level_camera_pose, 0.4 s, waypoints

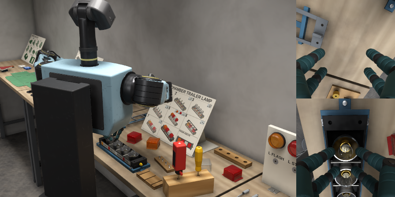R -186 737 1545, 0 100 0, 81 0 59, 32, tips 19 -24 130, 19 24 130, -19 17 129, -19 -18 129. L -270 702 1770, 0 100 0, -53 0 -85, 66, tips 19 41 130, 19 -42 131, -19 -41 131, -19 41 131. Base. Camera 1666, 0 33 94, 100 1 0
R454684636500600500581500559032t500500500i500500500m500500500r500500500 L433675692500600500447500415066t500500500i500500500m500500500r500500500 B500500500

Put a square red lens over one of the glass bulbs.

R457676635500600500583500555064t500483501i500518501m500524501r500476501 Li500499500m500499500r500501500
